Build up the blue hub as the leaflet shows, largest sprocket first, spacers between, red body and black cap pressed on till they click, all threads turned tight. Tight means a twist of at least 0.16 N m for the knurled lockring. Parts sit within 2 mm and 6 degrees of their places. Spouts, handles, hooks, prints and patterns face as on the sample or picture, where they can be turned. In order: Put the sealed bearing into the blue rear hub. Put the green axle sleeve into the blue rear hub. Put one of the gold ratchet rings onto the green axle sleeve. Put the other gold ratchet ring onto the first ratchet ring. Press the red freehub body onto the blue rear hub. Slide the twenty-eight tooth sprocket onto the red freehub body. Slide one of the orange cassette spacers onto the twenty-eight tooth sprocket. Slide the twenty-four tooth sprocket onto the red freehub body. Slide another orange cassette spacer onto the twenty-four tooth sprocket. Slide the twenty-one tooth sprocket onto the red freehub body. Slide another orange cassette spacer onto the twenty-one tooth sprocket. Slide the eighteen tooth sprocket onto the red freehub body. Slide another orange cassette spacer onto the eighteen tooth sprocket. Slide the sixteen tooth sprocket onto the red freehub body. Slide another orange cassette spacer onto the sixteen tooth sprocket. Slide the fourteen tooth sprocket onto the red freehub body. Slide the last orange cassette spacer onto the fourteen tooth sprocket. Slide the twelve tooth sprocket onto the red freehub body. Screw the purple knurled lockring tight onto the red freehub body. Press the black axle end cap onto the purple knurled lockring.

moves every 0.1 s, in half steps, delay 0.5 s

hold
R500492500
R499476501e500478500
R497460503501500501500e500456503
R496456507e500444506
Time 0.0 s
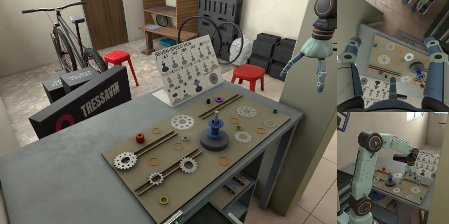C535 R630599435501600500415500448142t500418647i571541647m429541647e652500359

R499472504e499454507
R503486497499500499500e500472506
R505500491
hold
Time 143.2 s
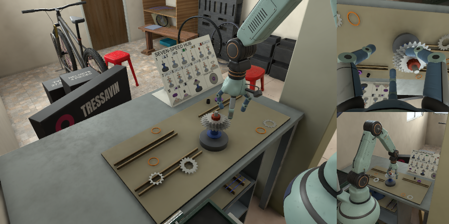C535 R561627427500600500402500479072t500449647i534520642m464521644e589499378

R543526511500508500500t500497503i501500500m500501500
R543526511500508498500t500499496m497502501
R541526509500508498500t500500496
R539524509502508500500t500501497m498501501
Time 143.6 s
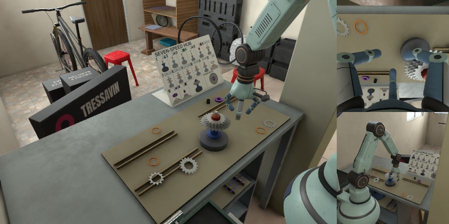C535 R571634430500600500401500486050t500465637i527516633m472516633e591501382

R541524509500508500500t500500498
R541526511500508500500t500500499
R541526511500508500500
R541526511500506498500
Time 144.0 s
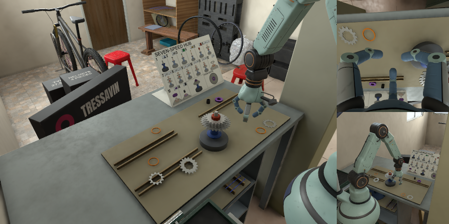C535 R580640432500600500400500491045t500467636i525515632m475515632e593503388

R539526510500506498500
R533530509500508500500
R527530506500506500500
R520528504
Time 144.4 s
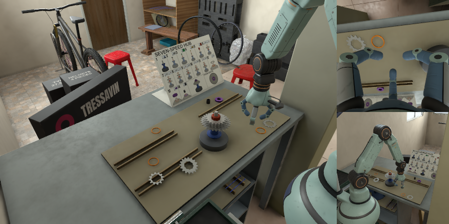C535 R589645434499600500400499497048t500468633i528516633m473516632e597506393

R512526503
R506522501
R502516500
R500510500
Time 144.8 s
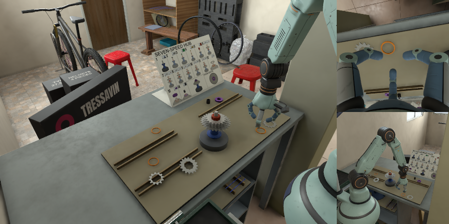C535 R597651436500600500400500503048t500468633i528516633m473516632e600510399

R500506500
hold
hold
hold
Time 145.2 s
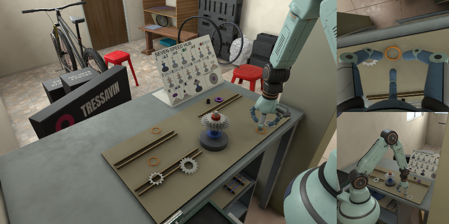C535 R600656437500600500400500504048t500468633i528516633m473516632e601514403

R500508500
R498514498
R498518500
R500518500
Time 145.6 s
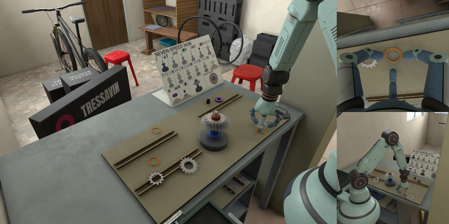C535 R600658437500600500400500504048t500468633i528516633m473516632e601515404

R500518500
R500514500
R500508500
hold
hold
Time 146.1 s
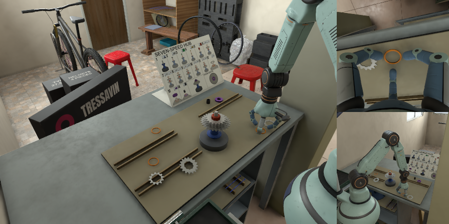C535 R600661437500600500400500504048t500468633i528516633m473516632e601517406

Rt500504500i496498500m504497500
hold
Ri496498500m504497500
Rt500506500i496498500m504498500
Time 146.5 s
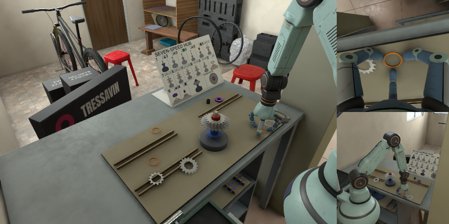C535 R600664437500600500400500504048t500468633i528516632m473516632e601519408

Rt500506500i496498500m504498500
Ri496498500m504498500
Rt500500499i498499499m502499499
Rt500502498i495497497m505497497
hold
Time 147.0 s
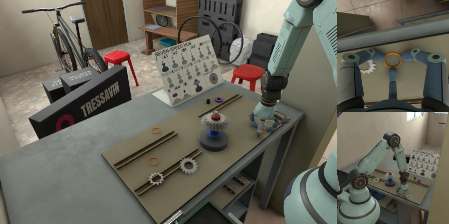C535 R600664436500600500400500504040t500472633i524514632m476514632e601519408

Ri496497498
Rm504498498
hold
hold
R500494500
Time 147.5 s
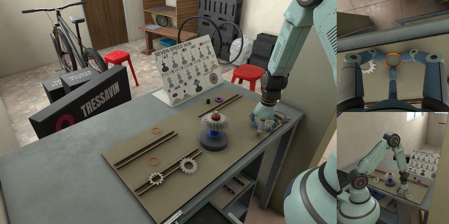C535 R600664436500600500400500504035t500475632i522513632m478513632e601519408

R498482500
R494464499
R482446496i495498498m505497498
R459436489t500504498i494497497m506496497
R434430482i493497497
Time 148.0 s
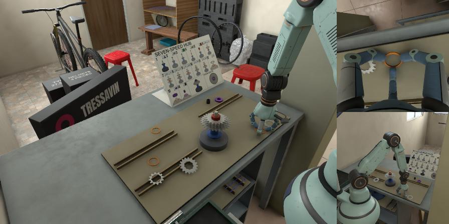C535 R600664436500600500400500504035t500475632i522513632m479512632e601519408

R422430481t500505497i493496496m507495496
R420432481t500506497i492496496m508495496
R422432481i491496495m509495495
R422430481t500507497i490495495m509494495
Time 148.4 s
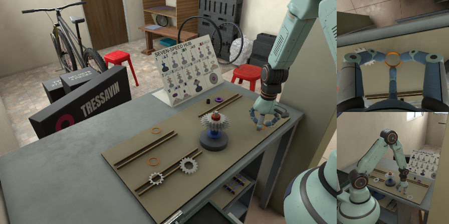C535 R598656436500600500400500504035t500474632i522512632m479512632e600513402

R418430480t500507496i490495494m510494494
R419432478
R418434480
R418440480
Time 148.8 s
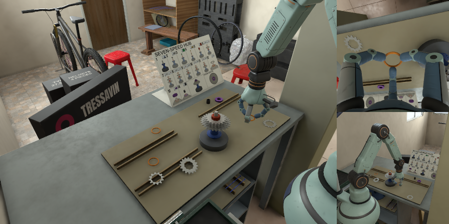C535 R581639432500600500400500504034t500474632i522512632m479512632e594504389

R420462481
R428490482
R451526489
R477550495
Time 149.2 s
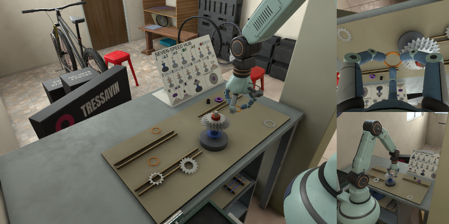C535 R563624427501600500400501504034t500475632i522512632m479512632e591498377

R494548499
R500534500
R502518500
hold
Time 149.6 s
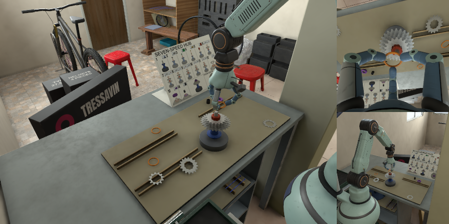C535 R547618423501600500400501504034t500475632i522513632m479512632e587497372

hold
hold
R500502500
R500506500
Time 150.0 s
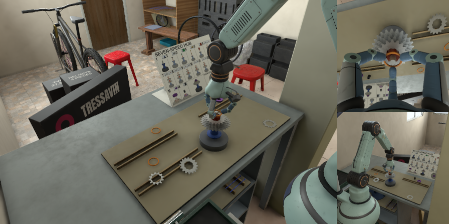C535 R545627423500600500400500504034t500475632i522513632m479512632e582500376

R500508500
R500508500
R500508500
R500510500
R500510500
R500510500
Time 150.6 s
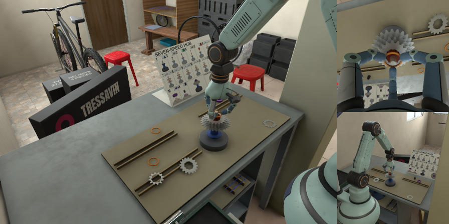C535 R545628423500600500400500504034t500475632i522513632m479512632e581501377

R500510500
R500510500
R500508500m510493494
hold
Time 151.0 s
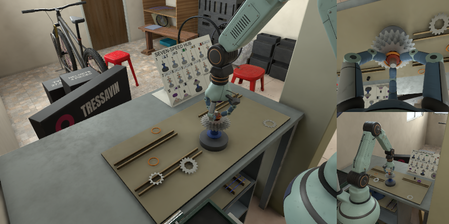C535 R545630423500600500400500504034t500475632i522513632m479512632e581502378

hold
R500500500
Rt500506497i492496496m507494496
Rt500502499i497499499m503498499
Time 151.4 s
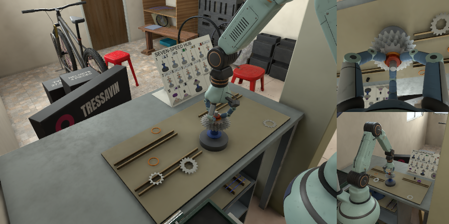C535 R545632423500600500400500504034t500475632i522513632m479512632e580503379

Rt500499500i501500500m499501500
Rt500496500i503502500m497502500
Rt500494500i505503500m495503500
Ri504502500
Rt500498500
Ri501501500
R500498500
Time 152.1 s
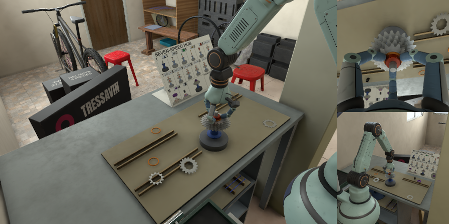C535 R545632423500600500400500504035t500474632i522513632m478512632e580503379

R500486500
R500472500
R500452500
R500438500
R500444500
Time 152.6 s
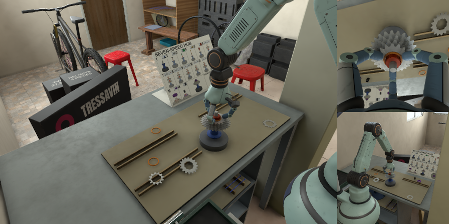C535 R545632423500600500400500504046t500469632i527515632m474515632e580503379

R500464500
R500484502
R500496500
hold
